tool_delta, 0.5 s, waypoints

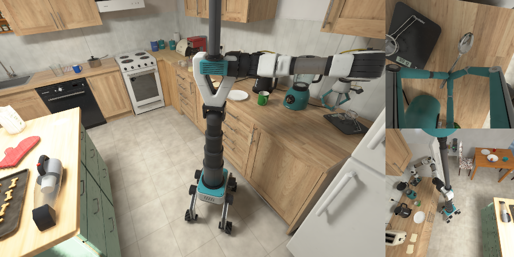R 793 637 893, -1 100 0, -100 -1 -8, 1, tips 0 -9 165, 4 3 167, -4 4 167. Base. Camera 763, -5 62 79, 100 7 0

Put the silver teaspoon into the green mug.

R498506495501500500499t500508496i490493493m511493492 B484609515
